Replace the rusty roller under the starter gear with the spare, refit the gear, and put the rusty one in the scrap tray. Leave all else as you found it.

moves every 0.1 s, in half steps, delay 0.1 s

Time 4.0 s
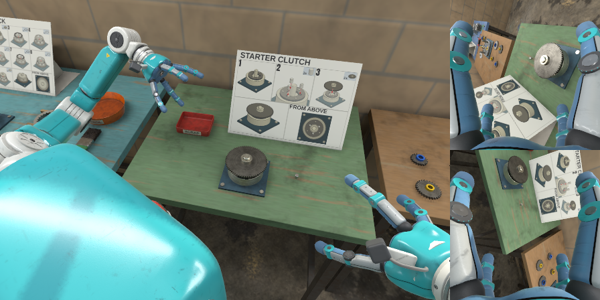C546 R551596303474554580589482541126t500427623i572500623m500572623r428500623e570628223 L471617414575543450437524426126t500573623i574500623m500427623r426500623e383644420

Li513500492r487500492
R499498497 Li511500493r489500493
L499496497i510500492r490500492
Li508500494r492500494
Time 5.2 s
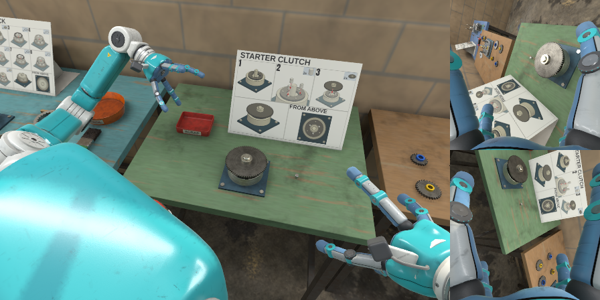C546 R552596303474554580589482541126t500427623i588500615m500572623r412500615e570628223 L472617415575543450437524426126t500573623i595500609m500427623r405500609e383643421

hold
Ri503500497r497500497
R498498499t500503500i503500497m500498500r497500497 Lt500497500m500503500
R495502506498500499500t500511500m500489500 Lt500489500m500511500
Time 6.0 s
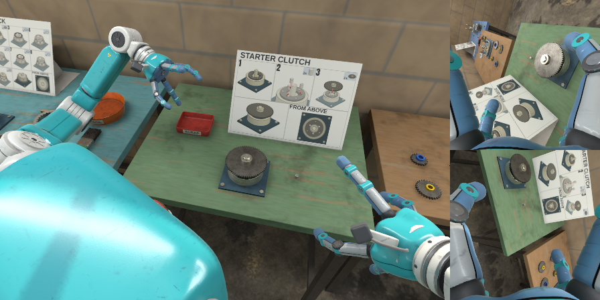C546 R550600310475558577589483542105t500441623i596500608m500559624r404500608e571625223 L472617415575543450437524426105t500559624i595500609m500441623r405500609e383644421

R468544580483502498500t500505500m500489500 Lt500495500m500511500
R475536565486502497500t500506500m500488500e499400502 Lt500495500m500511500
R483524543492502498500t500507500m500489500e490414502 Lt500493500m500511500
R487518531496500500500t500508500m500488500e491434505 Lt500492500m500512500
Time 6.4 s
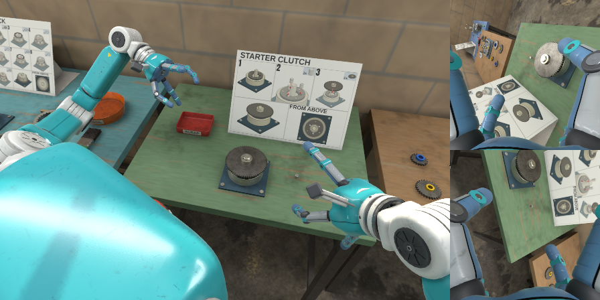C546 R544609325477568570589486543084t500448623i596500608m500546623r404500608e571606224 L472617415575543450437524426085t500552624i595500609m500454624r405500609e383644421

R489516530496500500500t500508500m500489500e503458521 Lt500492500m500512500
R489516530494502499500t500508500m500495500e522496542 Lt500492500m500505500
R485524544490502497500t500508500m500495500e546536583 Lt500492500m500505500
R475538564487500496500t500503500m500497499e555550623 Lt500492500m500502500
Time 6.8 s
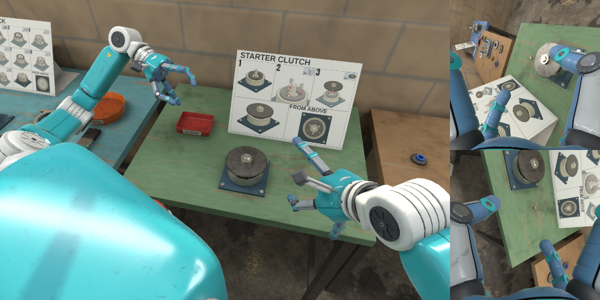C546 R541613332478571567590488542064t500458623i596500608m500535623r404500608e573597229 L472617415575543450437524426064t500542624i595500609m500465624r405500609e383643421

R470544579484502497500t500511498i497500502m500481495r503500502 Lt500490498i499500500m500518495r501500500
R468546584484502497500t500505500i500500501m500499500r500500501 Lt500494500i501500499m500501500r499500499
R466546583484502497500t500505500 Lt500490497i500500499m500512496r500500499
R467546582482502496500 Lt500500501i502500498m500493501r498500498
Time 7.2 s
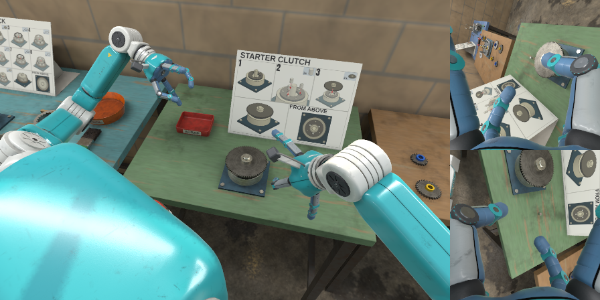C546 R535624350480579558590491543047t500466623i595500609m500527622r405500609e582606258 L472617415575543450437524426046t500532623i594500611m500473622r406500611e383644421

R468546583482502496500 Li503500497m500494501r497500497
R469548585484502497500 Lt500504501i503500497r497500497
R468548583484502497500
R468546583484502497500
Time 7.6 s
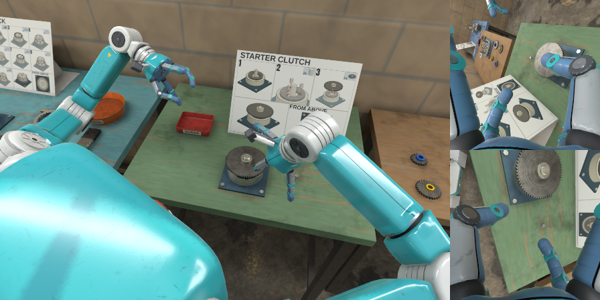C546 R528636369483587546590495543052t500467623i596500609m500532623r404500609e579610286 L472617415575544450437524426051t500533623i593500612m500469623r407500611e383644421

R468546583484502497500
R468546583484502497500
R470544579484502497500
R470540574487502496500
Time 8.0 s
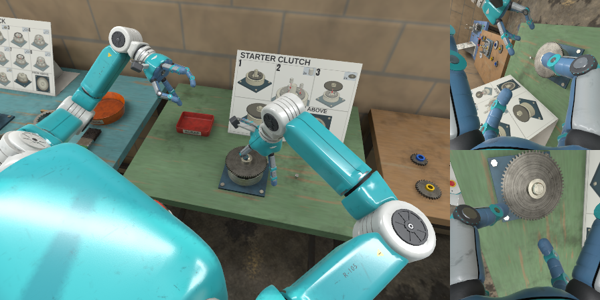C546 R521647387486593534591499542052t500467623i596500609m500532623r404500609e569613307 L472617415575544450437524426052t500533623i592500612m500468623r408500612e383644421

R475532559490502497500
R484520537494500499500
R493510519496500498500
hold
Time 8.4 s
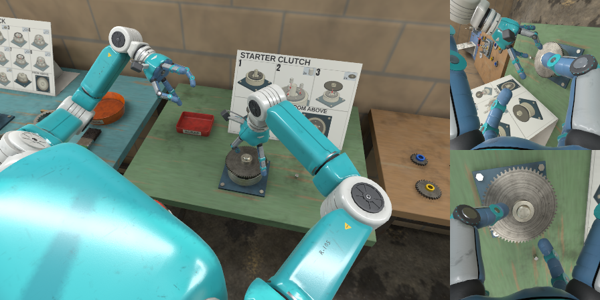C546 R517654398487596526591500542052t500467623i596500609m500532623r404500609e558614321 L472617415575544450437524426052t500533623i592500612m500468623r408500612e383644421

hold
hold
hold
R498496499
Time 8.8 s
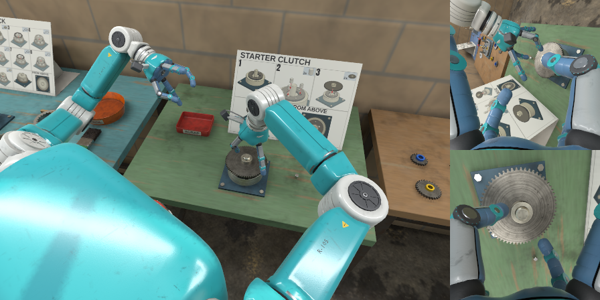C546 R517654399488596526591500541052t500467623i596500609m500532623r404500609e557614322 L472617415575543450436524426052t500533623i592500612m500468623r408500612e384644421

L497496496
L497494496
hold
hold
hold
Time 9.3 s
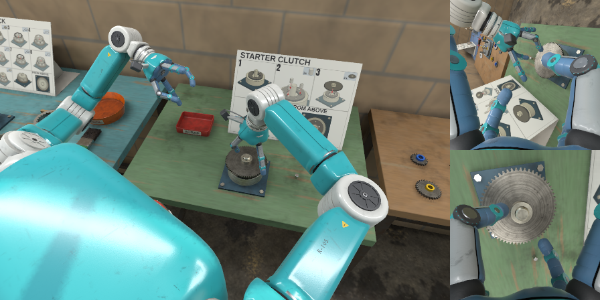C546 R517654399488596526591500541052t500467623i596500609m500532623r404500609e557614322 L472617415575543450436524426052t500533623i592500612m500468623r408500612e383643421

R500508500
R498518504
R499534506
R499544506
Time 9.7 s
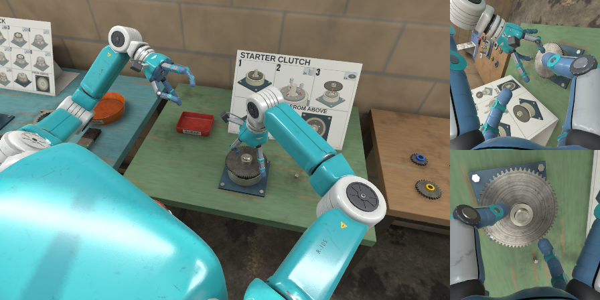C546 R517657399488596526591500541052t500467623i596500609m500532623r404500609e557616322 L472617415575543450436524426052t500533623i592500612m500468623r408500612e383643421

R498544504
R499536502
R498526499
R499516497
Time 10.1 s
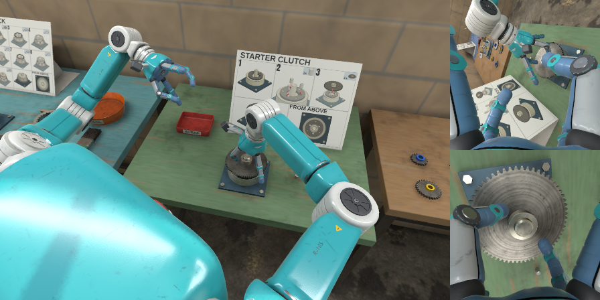C546 R517667400488596526591500541052t500467623i596500609m500532623r404500609e556621322 L472617415575543450436524426052t500533623i592500612m500468623r408500612e383643421

R498506499
hold
hold
hold
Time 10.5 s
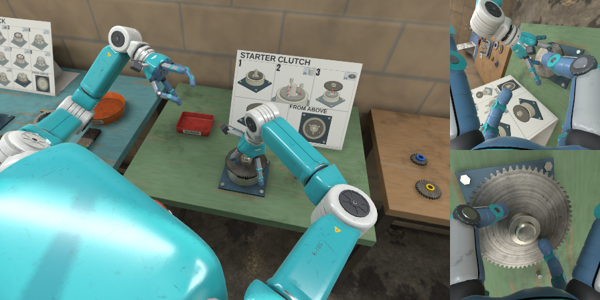C546 R517669401488596526591500541052t500467623i596500609m500532623r404500609e556622322 L472617415575543450436524426052t500533623i592500612m500468623r408500612e383643421

hold
R499496497
R499494497
R499494497e504490497
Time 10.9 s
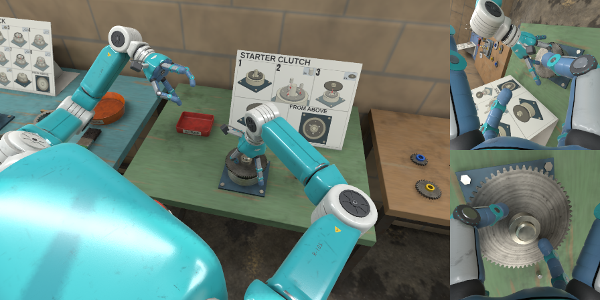C546 R517668400488596526591500541052t500467623i596500609m500532623r404500609e556622322 L472617415575543450436524426052t500533623i592500612m500468623r408500612e383643421

Re504490497
hold
hold
R498500499t500504500m500496500 Lt500496500m500504500
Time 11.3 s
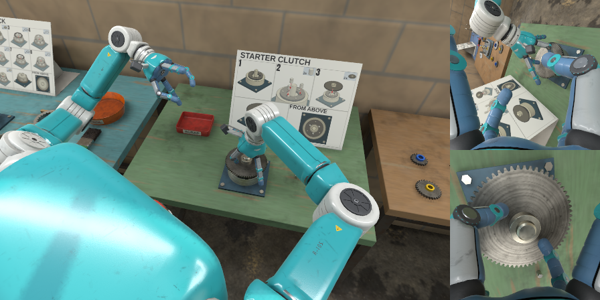C546 R517668400488596526591500541052t500467623i596500609m500532623r404500609e556621322 L472617415575543450436524426052t500533623i592500612m500468623r408500612e383643421

R500502500t500505500m500495500 Lt500488500m500512500
R500502500m500495500
Rt500505500m500495500 Lt500497499m500505499
Rt500504500m500495500 Lt500487494i502500498m500519491r498500498
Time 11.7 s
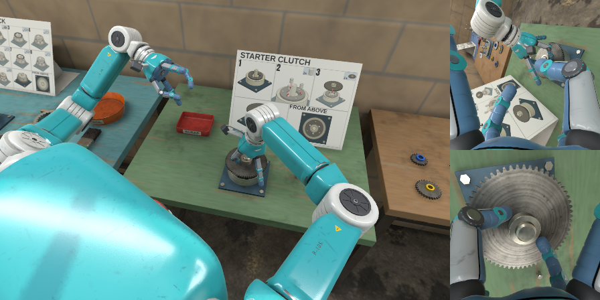C546 R517669400488596526591500541041t500473623i596500609m500527623r404500609e556621322 L472617415575543450436524426031t500523623i592500612m500478623r408500612e383643421

Rt500504500m500495500 Lt500495499i504500497m500506498r496500497
Rt500504500m500495500 Lt500486494i502500498m500519491r498500498
Rt500504500m500495500 Lt500504503i504500496m500493504r496500496
Rt500501500m500499499 Lt500498500i503500498m500503500r497500498
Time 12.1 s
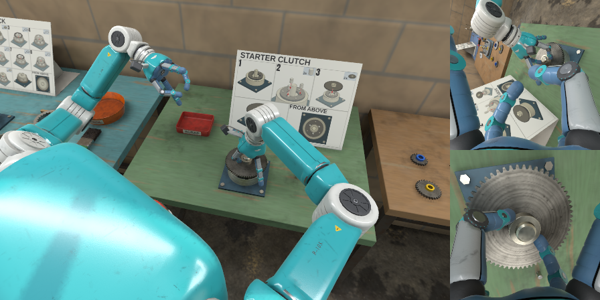C546 R517669400488596526591500541033t500477623i596500609m500523624r404500609e556621322 L472617415575543450436524426007t500512619i592500612m500491617r408500612e383643421

Rt500511495i498500502m500482492r502500502 Lt500507504i504500496m500489506r496500496
Rt500522488i495500504m500468480r505500504 Li503500497r497500497
Rt500529481i495500504m500460469r505500504 Li502500498r498500498
Ri495500504m500461470r505500504 Lt500502501
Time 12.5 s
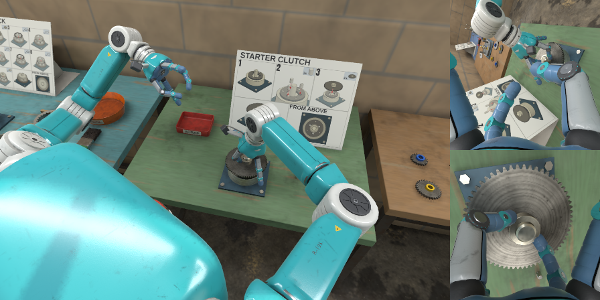C546 R517669401488596526591500542029t500479622i592500612m500521623r408500612e556622322 L472617415575543450436524426024t500519623i595500609m500482623r405500609e383643421

R499494497i495500504r505500504
R499484497i495500504r505500504
R498472499i494500504r506500504
R498452499i494500504r506500504
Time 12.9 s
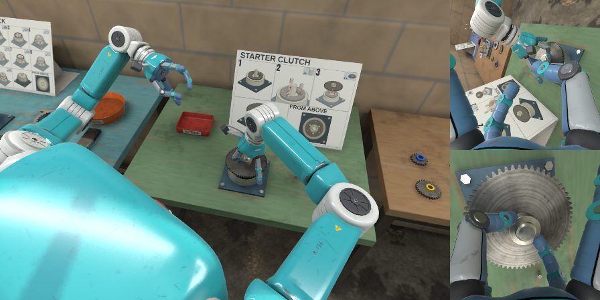C546 R517668400488596526591500542028t500479622i588500615m500521623r412500615e556621322 L472617415575543450436524426025t500520623i596500609m500481623r404500609e383643421

R497440496i494500503r506500503
R497434496i495500503r505500503
R499440497i496500502r504500502 L499498497
R499450497i495500502r505500502 L504504493505498503500
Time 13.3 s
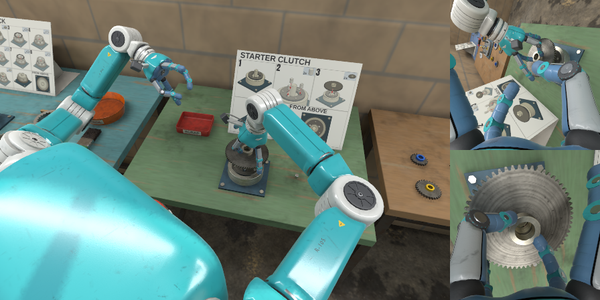C546 R517655400488596526591500541028t500479622i581500620m500521622r419500620e556615322 L472617415575543450437524426025t500520623i596500609m500481623r404500609e383643421

R502464496 L511512487511496505500
R510480494500502500500 L523524480518494509500
R524492487500506500500i498500501r502500501 L534534472525492512500
R547502476502510501500 L540538468530490517500
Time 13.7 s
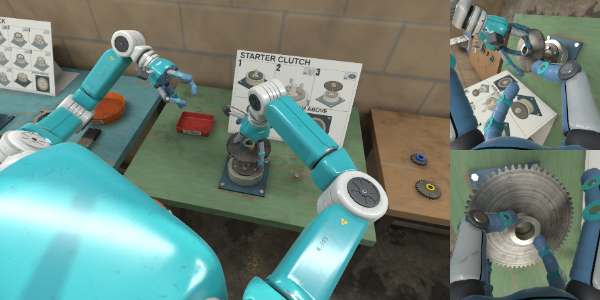C546 R519652400488596526592500540028t500479622i576500621m500521622r424500621e556613322 L476622412574552457438528427025t500520623i596500609m500481623r404500609e384643422

R569506465502514501500 L543540467531490518500
R583508458500518500500 L543542467531490515500
R590508457500520500500 L541542467531490515500
R590508457500520500500e542500441 L540542468532490516500
